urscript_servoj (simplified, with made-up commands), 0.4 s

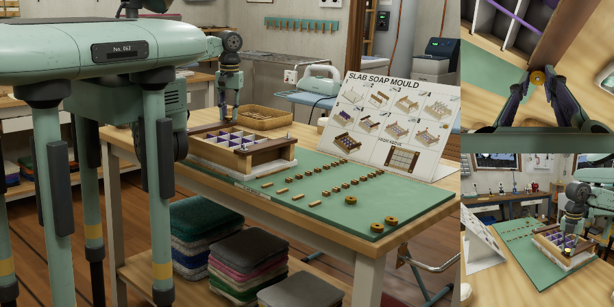R joints -73 107 75 94 72 103 130, 689 193 964, 1 0 -100, -40 92 0, 27. Torso joints 585. Base. Camera -531 -917 1354, 71 64 -31, 67 -74 1
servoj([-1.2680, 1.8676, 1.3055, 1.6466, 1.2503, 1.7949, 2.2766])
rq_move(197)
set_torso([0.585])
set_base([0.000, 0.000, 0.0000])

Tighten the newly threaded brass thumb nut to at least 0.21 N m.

servoj([-1.2581, 1.8344, 1.2791, 1.6439, 1.2768, 1.8272, 2.7598])
rq_move(166)
